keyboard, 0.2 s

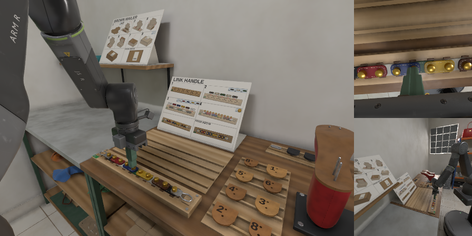R -151 333 477, 0 100 0, 81 0 -58, 0. Base. Camera 381, 0 35 94, 100 1 0

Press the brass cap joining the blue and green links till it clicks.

> a11 r10 w10
